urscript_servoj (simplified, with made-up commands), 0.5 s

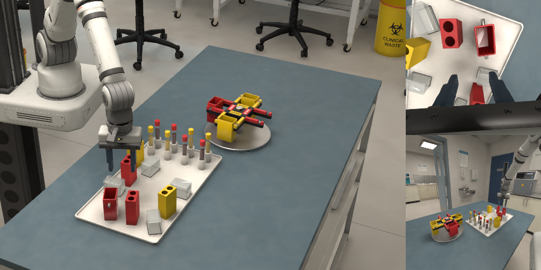R joints 47 33 105 0 42 31, 416 -385 133, 0 1 -100, -98 -20 0, 50. Torso joints 570. Base. Camera 920 -1674 1093, -18 83 -53, 97 23 3
servoj([0.8267, 0.5756, 1.8302, 0.0058, 0.7397, 0.5396])
rq_move(139)
set_torso([0.570])
set_base([0.000, 0.000, 0.0000])

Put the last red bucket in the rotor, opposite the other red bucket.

servoj([0.9165, 0.6590, 1.7293, 0.0021, 0.7508, 0.3993])
set_base([0.000, 0.000, -0.0003])
